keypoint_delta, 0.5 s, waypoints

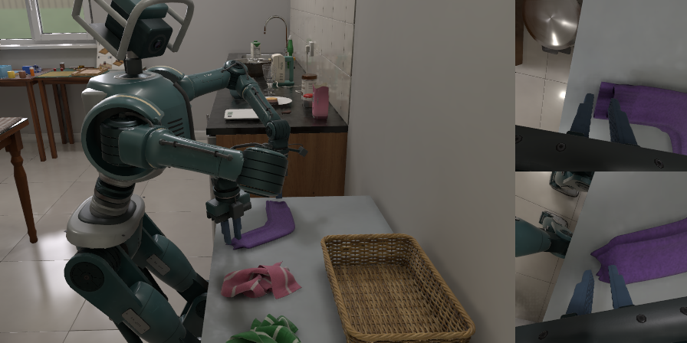R -74 601 1085, 7 100 6, 79 -9 61, 22. L 60 598 1366, 1 100 -9, 7 -9 -99, 22. Base. Camera 1395, 0 36 93, 100 1 0

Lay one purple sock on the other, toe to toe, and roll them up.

R500490500477503482523497518 L500475505502497471498503529 B500500500
